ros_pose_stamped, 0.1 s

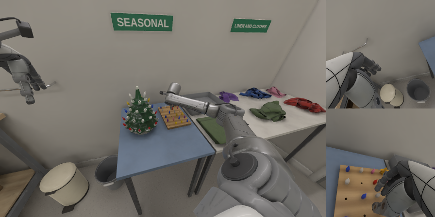R 691 -578 109, 7 4 -100, 58 -81 1, 23, tips 15 31 134, 26 71 136, 7 71 135, -11 44 71. L 628 72 444, 0 0 -100, -100 0 0, 104, tips 9 10 133, 25 -112 135, 6 -113 135, -11 -113 131. Base. Head -37 33. Camera 127 -56 591, 66 -51 -55, -61 -80 0
right_pose: {position: {x: 0.6907, y: -0.5777, z: 0.1091}, orientation: {x: -0.952, y: -0.305, z: -0.041, w: 0.007}}
right_gripper: {position: 0.0235}
right_thumb: {thumb_x: 0.0153, thumb_y: 0.0310, thumb_z: 0.1344}
right_index: {index_x: 0.0261, index_y: 0.0708, index_z: 0.1359}
right_middle: {middle_x: 0.0065, middle_y: 0.0705, middle_z: 0.1351}
right_ring: {ring_x: -0.0106, ring_y: 0.0437, ring_z: 0.0712}
left_pose: {position: {x: 0.6284, y: 0.0717, z: 0.4436}, orientation: {x: -0.707, y: 0.707, z: 0.001, w: 0.001}}
left_gripper: {position: 0.1037}
left_thumb: {thumb_x: 0.0088, thumb_y: 0.0099, thumb_z: 0.1331}
left_index: {index_x: 0.0249, index_y: -0.1125, index_z: 0.1348}
left_middle: {middle_x: 0.0065, middle_y: -0.1126, middle_z: 0.1353}
left_ring: {ring_x: -0.0114, ring_y: -0.1132, ring_z: 0.1313}
base: {forward: 0.0000, left: 0.0000, turn_left: 0.000}
head: {pan: -0.652, tilt: 0.575}

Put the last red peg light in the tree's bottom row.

right_pose: {position: {x: 0.7235, y: -0.6164, z: 0.1022}, orientation: {x: -0.945, y: -0.326, z: -0.016, w: -0.003}}
right_gripper: {position: 0.0232}
right_thumb: {thumb_x: 0.0156, thumb_y: 0.0314, thumb_z: 0.1337}
right_index: {index_x: 0.0261, index_y: 0.0710, index_z: 0.1353}
right_middle: {middle_x: 0.0066, middle_y: 0.0700, middle_z: 0.1348}
right_ring: {ring_x: -0.0106, ring_y: 0.0438, ring_z: 0.0716}
left_pose: {position: {x: 0.6286, y: 0.0720, z: 0.4434}, orientation: {x: -0.707, y: 0.707, z: 0.001, w: 0.000}}
base: {forward: 0.0001, left: 0.0000, turn_left: 0.000}
